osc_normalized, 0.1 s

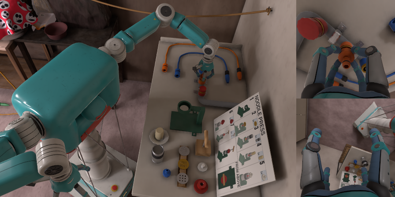R 327 -329 376, 0 0 -100, 0 100 0, 126, tips 0 -73 123, 72 0 123, 0 72 123, -72 0 123. L 415 596 94, 1 -1 -100, -94 -33 0, 36, tips 0 26 122, 24 0 123, 0 -24 123, -26 0 122. Base. Camera 659 -439 1147, -32 54 -78, 85 52 1

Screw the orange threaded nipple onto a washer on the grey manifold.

[0.000, 0.000, 0.000, 0.000, 0.000, 0.000, -1.00, 0.000, 0.000, 0.000, 0.000, 0.000, 0.000, 0.000, 0.000, 0.000, 0.000, 0.000, 0.000, -0.004, -0.002, 0.000, 0.000, 0.000, 0.139, 0.33, 0.000, 0.000, 0.000, 0.000, 0.000, 0.000, 0.000, -0.011, 0.000, 0.000, 0.000, 0.000, 0.000, 0.000, 0.000]
